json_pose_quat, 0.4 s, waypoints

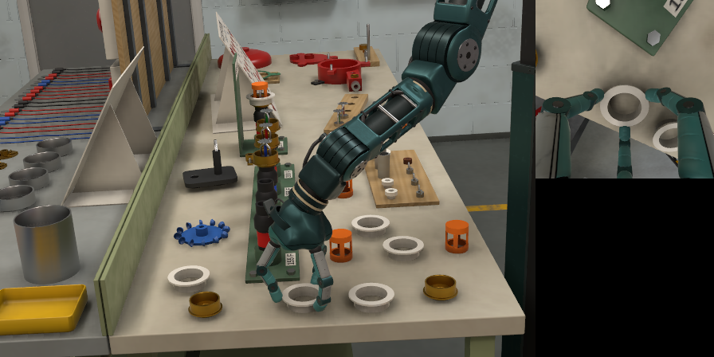R 549 -19 23, 0 0 -100, -83 56 0, 68, tips 0 -43 152, 37 21 152, -36 21 152. Base. Camera 1244 934 668, -52 -78 -35, -81 58 -7
{"arm": {"position": [0.549, -0.019, 0.023], "rotation": [0.003, 0.468, -0.884, 0.001], "gripper": 0.068, "thumb": [0.000, -0.043, 0.152], "index": [0.037, 0.021, 0.152], "middle": [-0.036, 0.021, 0.152]}, "base": [0.000, 0.000, 0.000]}

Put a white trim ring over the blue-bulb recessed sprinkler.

{"arm": {"position": [0.547, -0.022, 0.045], "gripper": 0.054, "thumb": [0.000, -0.037, 0.151], "index": [0.029, 0.017, 0.150], "middle": [-0.029, 0.017, 0.151]}}
